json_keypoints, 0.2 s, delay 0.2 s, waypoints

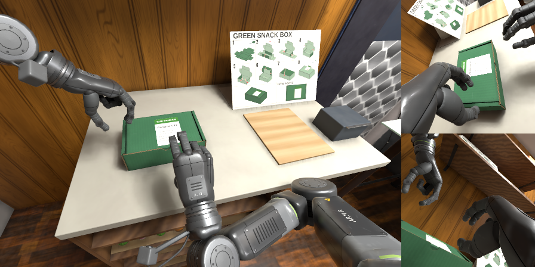R 436 -49 132, 95 3 -31, 31 1 95, 34, tips 15 23 124, 24 71 125, 6 71 125, -10 40 66, -22 39 60. L 539 89 153, -8 -5 -100, -41 91 -1, 39, tips 15 -20 124, 24 -74 125, 6 -74 125, -10 -41 66, -22 -39 59. Base. Head -14 34. Camera 163 -21 445, 69 -20 -69, -24 -97 4
{"right": {"points": [321.7, -52.1, 169.6, 427.3, -48.9, 106.7, 444.1, -48.6, 157.9], "thumb": [14.9, 22.5, 124.1], "index": [24.0, 71.3, 125.2], "middle": [5.9, 71.4, 124.8], "ring": [-9.9, 40.1, 65.7], "little": [-21.6, 38.7, 59.7]}, "left": {"points": [549.4, 94.2, 272.3, 527.2, 115.8, 152.6, 551.3, 61.5, 153.1], "thumb": [14.8, -19.7, 124.1], "index": [24.1, -73.7, 125.1], "middle": [6.4, -74.5, 125.3], "ring": [-9.9, -40.6, 65.6], "little": [-21.6, -38.7, 59.4]}, "base": [0.0, 0.0, 0.000], "head": [-0.249, 0.601]}

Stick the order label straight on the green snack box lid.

{"right": {"points": [321.7, -51.7, 169.6, 427.3, -49.1, 106.6, 444.1, -48.5, 158.0], "thumb": [15.0, 22.3, 124.2], "index": [24.0, 71.4, 125.2], "middle": [5.9, 71.5, 124.7], "ring": [-10.0, 41.0, 64.6], "little": [-20.6, 38.5, 58.9]}, "left": {"points": [563.3, 158.9, 291.7, 533.8, 176.2, 172.8, 563.3, 124.2, 173.0], "thumb": [15.1, -20.1, 123.8], "index": [24.0, -73.4, 124.9], "middle": [6.4, -74.7, 125.4], "ring": [-9.9, -40.7, 65.7], "little": [-21.4, -38.7, 59.5]}, "base": [0.0, -0.1, -0.001], "head": [-0.238, 0.598]}
